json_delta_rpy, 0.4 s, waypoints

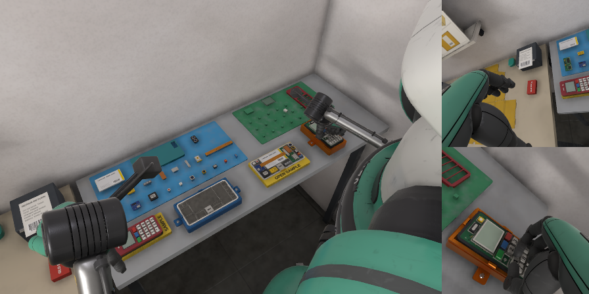R 248 -441 39, 1 -1 -100, -37 -93 1, 3, tips 18 33 107, 18 58 108, 7 45 62, -10 43 56, -22 42 51. L 415 274 341, 0 0 -100, -100 0 0, 96, tips 15 12 123, 21 -106 124, 4 -106 125, -12 -107 122, -28 -104 102. Base. Camera 116 328 812, 39 -53 -75, -83 -55 -3

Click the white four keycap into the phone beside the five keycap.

{"right": {"position": {"x": -2.8, "y": 0.6, "z": -2.0}, "rotation": {"roll": 0.1, "pitch": 0.2, "yaw": -0.1}, "grip": 0.01, "thumb": {"thumb_x": 0.8, "thumb_y": 5.6, "thumb_z": -3.0}, "index": {"index_x": 1.2, "index_y": -6.2, "index_z": -3.2}, "middle": {"middle_x": 0.0, "middle_y": 0.0, "middle_z": -0.1}, "ring": {"ring_x": -0.1, "ring_y": 0.2, "ring_z": -0.2}, "little": {"little_x": 0.3, "little_y": 0.0, "little_z": 0.1}}, "left": {"position": {"x": 0.3, "y": -0.2, "z": -0.5}}, "base": {"forward": -0.2, "left": 0.4, "turn_left": 0.0}}
